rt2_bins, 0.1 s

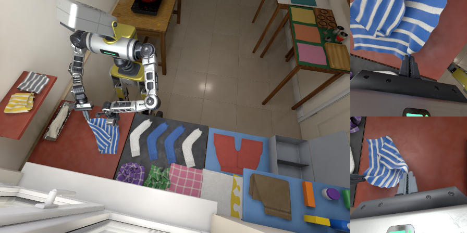R 430 -141 896, 54 18 -82, 32 -95 0, 3. L 406 44 845, 12 0 -99, -99 -12 -12, 3. Base. Camera 776 557 1980, -43 -9 -90, -25 97 2

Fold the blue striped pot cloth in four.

0 130 129 132 128 124 125 245 132 132 136 128 122 125 255 128 128 128
